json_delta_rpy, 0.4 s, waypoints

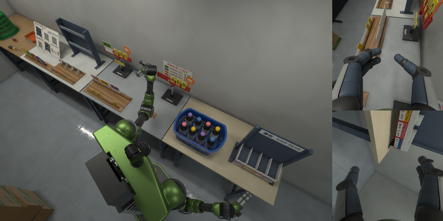R 465 -537 109, 90 -20 -39, 43 29 85, 126, tips 0 -75 146, 12 74 147, -12 74 147. L 470 703 320, -39 64 -66, 89 44 -10, 29, tips 0 24 145, 12 -22 146, -12 -22 146. Base. Camera 4 -285 1442, 32 41 -86, 78 -62 -1

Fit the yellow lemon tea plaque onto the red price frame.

{"right": {"rotation": {"roll": 0.1, "pitch": 0.0, "yaw": 0.0}, "index": {"index_x": 0.0, "index_y": -0.1, "index_z": 0.0}, "middle": {"middle_x": 0.0, "middle_y": -0.1, "middle_z": 0.0}}, "left": {"position": {"x": -99.7, "y": 115.9, "z": -61.8}, "rotation": {"roll": 0.4, "pitch": -0.7, "yaw": -0.6}, "thumb": {"thumb_x": 0.0, "thumb_y": -0.5, "thumb_z": -0.2}, "index": {"index_x": 0.0, "index_y": -0.1, "index_z": -0.1}, "middle": {"middle_x": 0.0, "middle_y": 0.6, "middle_z": -0.2}}, "base": {"forward": 0.0, "left": -0.1, "turn_left": 0.0}}
